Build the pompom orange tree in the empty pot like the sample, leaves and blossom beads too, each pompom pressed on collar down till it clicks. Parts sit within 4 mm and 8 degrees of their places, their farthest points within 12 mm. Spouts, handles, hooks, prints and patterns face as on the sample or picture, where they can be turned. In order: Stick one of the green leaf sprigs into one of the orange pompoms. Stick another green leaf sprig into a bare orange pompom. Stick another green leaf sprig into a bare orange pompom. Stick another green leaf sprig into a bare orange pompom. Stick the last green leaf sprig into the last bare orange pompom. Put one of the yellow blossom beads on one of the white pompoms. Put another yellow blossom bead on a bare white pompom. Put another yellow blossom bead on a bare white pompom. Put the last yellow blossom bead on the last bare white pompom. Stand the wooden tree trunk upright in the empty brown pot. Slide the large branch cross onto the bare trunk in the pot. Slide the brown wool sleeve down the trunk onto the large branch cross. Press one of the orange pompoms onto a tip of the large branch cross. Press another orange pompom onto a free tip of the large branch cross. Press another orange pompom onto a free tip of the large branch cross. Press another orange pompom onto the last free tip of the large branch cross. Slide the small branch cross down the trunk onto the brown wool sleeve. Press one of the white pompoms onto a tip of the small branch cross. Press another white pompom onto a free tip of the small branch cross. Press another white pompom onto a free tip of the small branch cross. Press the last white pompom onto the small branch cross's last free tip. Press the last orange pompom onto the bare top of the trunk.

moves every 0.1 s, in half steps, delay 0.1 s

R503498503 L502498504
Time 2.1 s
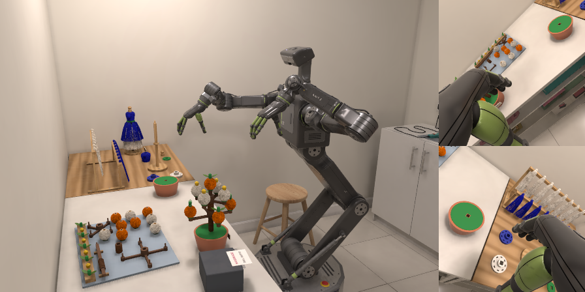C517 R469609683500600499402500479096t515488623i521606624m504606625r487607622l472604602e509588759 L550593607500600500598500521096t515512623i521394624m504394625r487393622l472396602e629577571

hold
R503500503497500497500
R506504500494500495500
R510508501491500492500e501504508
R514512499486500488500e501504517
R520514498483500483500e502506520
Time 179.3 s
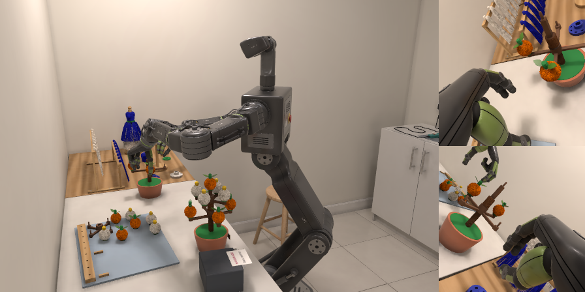C517 R430639693456578455460439432020t515529624i524564626m507565625r490540566l478539560e530610752 L425629601500600503578502438069t515496624i524412625m506411625r490459564l478460558e487577522

L497550408500508500500r500501501
L495550407500508500500l500501501
L495550407499510502500
L497548411497510500500
L498540425497508500500
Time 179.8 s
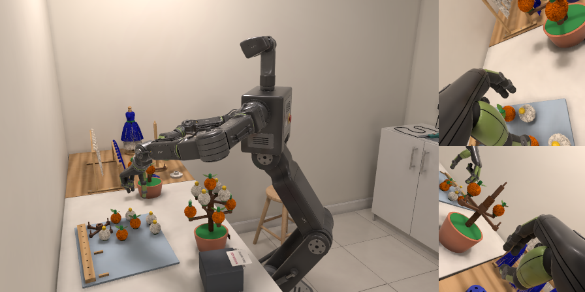C517 R430639693456578455460439432020t515529624i524564626m507565625r490540566l478539560e530610752 L423643576501600503573501432069t515496624i524412625m506411625r490460566l479461560e499576515

L499530446
L501516472
L502502491499502502500
hold
L503496503500500500500
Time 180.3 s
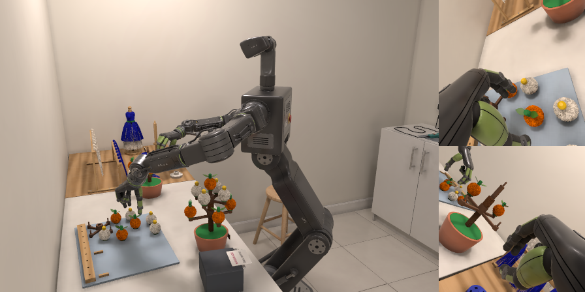C517 R430639693456578455460439432020t515529624i524564626m507565625r490540566l478539560e530610752 L422650563500600502571501429069t515496624i524412625m506411625r490460566l479461560e501576514

hold
L502502501t500493501i499506501m500505500
L502522504
L502544510t500494500i500505500m500505500
L502552510t500497500i500504500m500505500
L502548510501500498500t500497500i500504500m500505500
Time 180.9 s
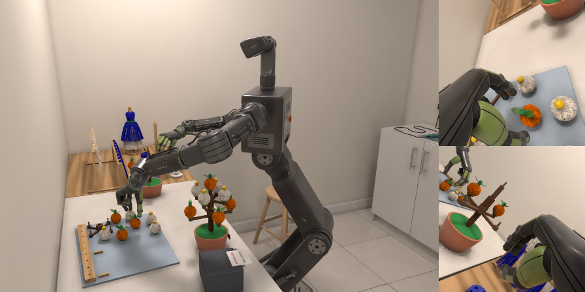C517 R430639693456578455460439432020t515529624i524564626m507565625r490540566l478539560e530610752 L422655564501600502571501429058t515489625i524417626m506416626r490460566l479461560e499577515

L505540507t500496500i500505500m500505500
L506532505i500505500m500505500
L503518503499500502500t500496500i500505500m500505500
L503504503t500496500i500506500m500505500e493494502
Lt500496500i500506500m500505500e492494503
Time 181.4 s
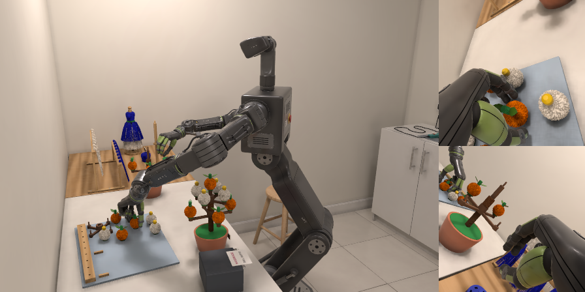C517 R430639693456578455460439432020t515529624i524564626m507565625r490540566l478539560e530610752 L423666566501600502571501429044t515484625i524425626m506424626r490460566l479461560e495580517

Lt500496500i500506500m500505500
Lt500495500i500506500m500505500
Lt500500499i500502500m500506500
Lt500495499i500504499m500503499
Lt501483496i499508497m500506497r500500498l500499498
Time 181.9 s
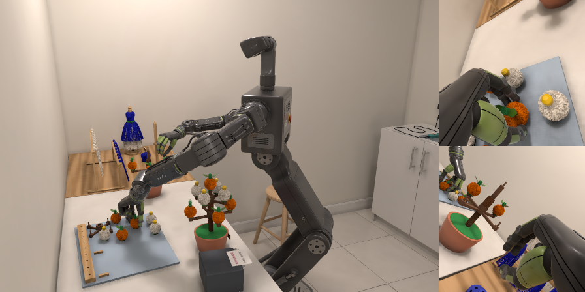C517 R430639693456578455460439432020t515529624i524564626m507565625r490540566l478539560e530610752 L423665566501600502571501429036t515482624i524431626m506431626r490460566l479461560e495579517

L503496503t502472493i498512496m500510495r500500497l501500497
Lt502478495i499509497m500508497l501499497
Li499510498r500500497l501499497
Lt502480495m500509497r500500497
Lt502480495i498512497m500510497l500500498
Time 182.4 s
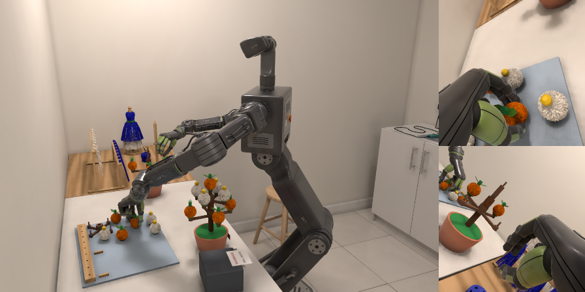C517 R430639693456578455460439432020t515529624i524564626m507565625r490540566l478539560e530610752 L423665566501600502571501429030t515477624i524433625m506432624r490460563l479460556e495579517

Lt501479495m500511497r500500497l500500498
Li498512497l500500498
Lt502477494r500499497l500499498
Lt502475493l500499498
L502486501
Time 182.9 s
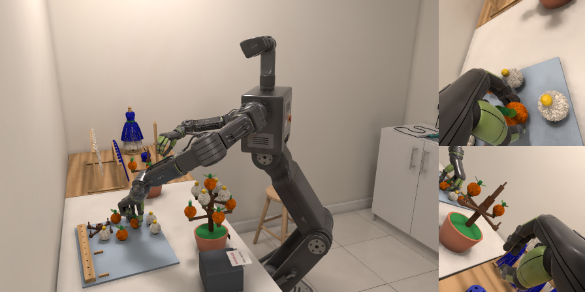C517 R430639693456578455460439432020t515529624i524564626m507565625r490540566l478539560e530610752 L423665566501600502571501429030t515478624i524434625m506432625r491460559l479460553e495579517

L502470501t502474492i498513496m499512495r499499499l500499499
L502450501t502473492i498514496r499499499l500499499
L502432501500502500500
L502416501t503471491m500513495r500499499
L502400504500502500500
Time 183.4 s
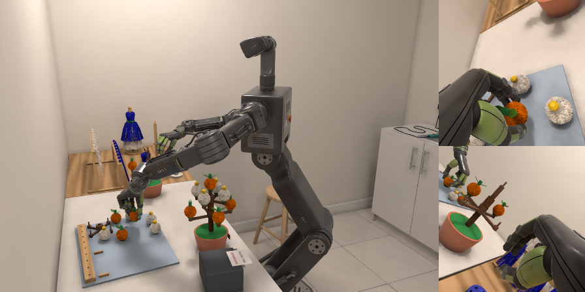C517 R430639693456578455460439432020t515529624i524564626m507565625r490540566l478539560e530610752 L423654566501600502570501429031t515479624i524433626m505431625r490458556l478458551e500576515

L502392504500502500500t503470491i497515495m501514495r500499499
L502390504500504500500
L502392507
L502390507503502500500
L500394518503504500500
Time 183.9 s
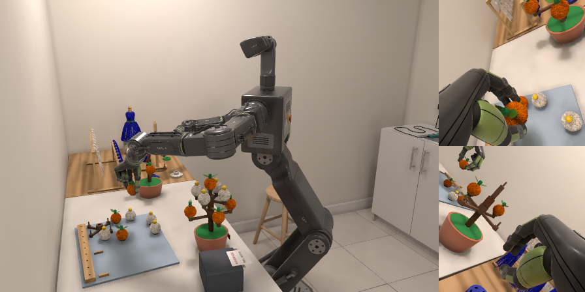C517 R430639693456578455460439432020t515529624i524564626m507565625r490540566l478539560e530610752 L423628567501600502569501427032t515479625i524433626m506431625r490457556l478458551e504573513

L500400537
L499416560500504500500
L496438581500504500500
L496462597500504500500
L497482605
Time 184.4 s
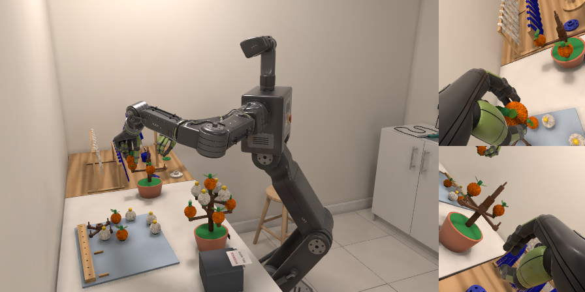C517 R430639693456578455460439432020t515529624i524564626m507565625r490540566l478539560e530610752 L422605578500600503566502425032t515479625i524433626m506431625r490457556l478458551e496572516

Re500500500 L497494608502502501500e438496539
L499498609502504501500
L497496608502504501500
L497498608
L497498608502502501500
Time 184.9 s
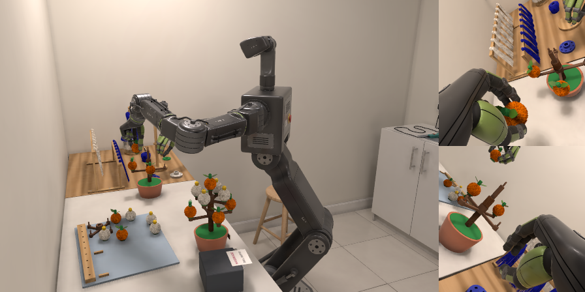C517 R430639693456578455460439432020t515529624i524564626m507565625r490540566l478539560e530610752 L420603610500600503563502423032t515479625i524433626m506431625r490457556l478458551e476572531

L497498608502504501500
L498498607e445492574
L498498607502502501500e448488579
L498498607502504501500
L497500605
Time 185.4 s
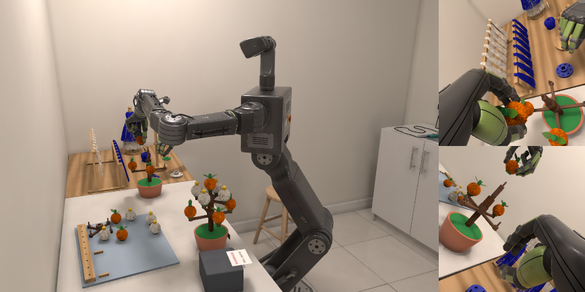C517 R430639693456578455460439432020t515529624i524564626m507565625r490540566l478539560e530610753 L418603638500600503561503421032t515479625i524433626m506431625r490457556l478458551e461570551

L498514598502502501500
L498538588502504501500
L499566565
L501588535500502503500
L502590513500502503500e499538510
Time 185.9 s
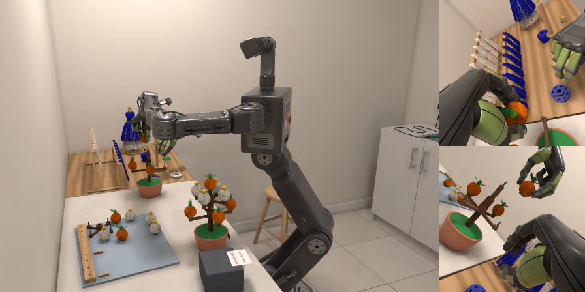C517 R430639693456578455460439432020t515529624i524564626m507565625r490540566l478539560e530610753 L417611660500600504559503419032t515479625i524433626m506431625r490457556l478458551e455574567

L503576503502502501500
L502548501502502501500
L503520500
hold
L501496498
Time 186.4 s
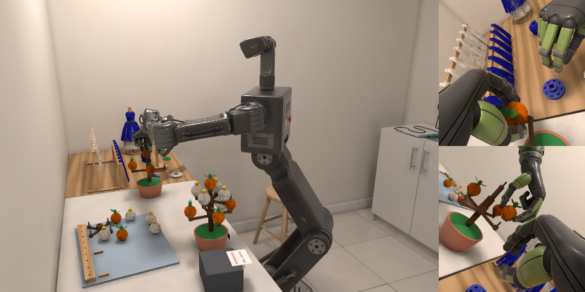C517 R430639693456578455460439432020t515529624i524564626m507565625r490540566l478539560e530610753 L417628663499600504558504418032t515479625i524433626m506431625r490457556l478458551e455581568

hold
L501502498498502499500
L502508501494504495500
L503512503493504496500
L503512503496502499500
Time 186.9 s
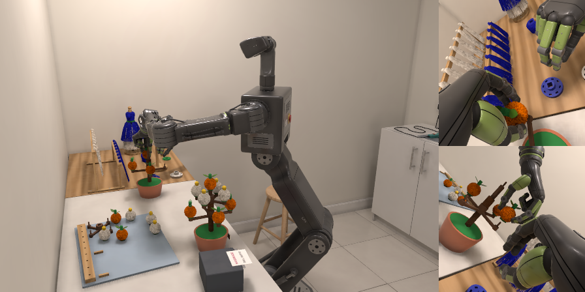C517 R430639693456578455460439432020t515529624i524564626m507565625r490540566l478539560e530610753 L417629663501600501556500417032t515479625i524433626m506431625r490457556l478458551e455581569

L501514498498500499500
L500516500498500499500
L500520500497500497500
L499522502496500499500
L500522503496500499500
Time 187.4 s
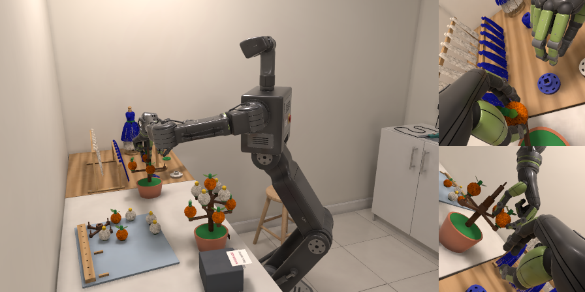C517 R430639693456578455460439432020t515529624i524564626m507565625r490540566l478539560e530610753 L417634663503600498556497417032t515479625i524433626m506431625r490457556l478458551e455583572

L502520501
L503518497
hold
L501506493
L502494491500500500500
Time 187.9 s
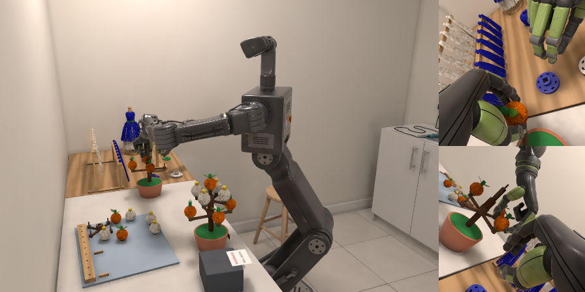C517 R430639693456578455460438432020t515529624i524564626m507565625r490540566l478539560e530610752 L417636664503600497556496417032t515479624i524433625m506431625r490457556l478458551e455584574

L504488493502500501500
hold
hold
L503496497
hold
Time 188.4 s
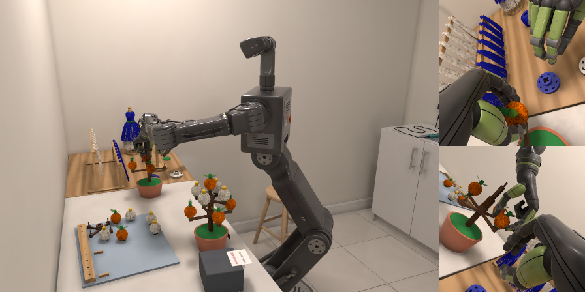C517 R430639693456578455460439432020t515529624i524564626m507565625r490540566l478539560e530610753 L417635663502600498556497417032t515479625i524433625m506431625r490457556l478458551e455584572

hold
hold
L500498497
Lm500513496
hold
hold
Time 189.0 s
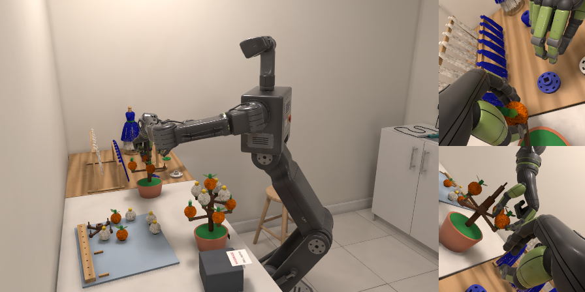C517 R430639693456578455460439432020t515529624i524564626m507565625r490540566l478539560e530610753 L417635663502600498556497417032t515479625i524433625m506431625r490457556l478458551e455584572

L501506498498500499500t504465487i497518494m500516494
L500516500496500499500t504463487i497519494m500517494
L501522498
L503524497
L502522494t503465487i496521493m499518493
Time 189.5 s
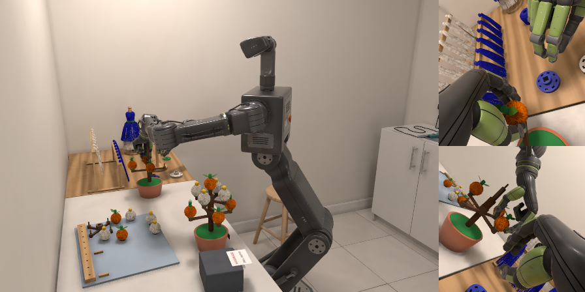C517 R430639693456578455460438432020t515529624i524564626m507565625r490540566l478539560e530610753 L416637664502600496556496417031t516478624i525432626m506430626r490457556l478458551e455584574

L501516493
L501504493
L501490493e498488499
L502490494
L503492497
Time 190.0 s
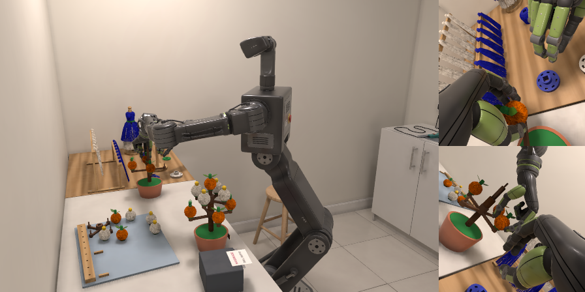C517 R430639693456578455460439432020t515529624i524564626m507565625r490540566l478539560e530610752 L416635663503600495556495417031t516478624i525433626m505431626r490457556l478458551e454584574

hold
hold
hold
L500498497t502473492i497516495m501514495
Lt500490499i499505499m500505499
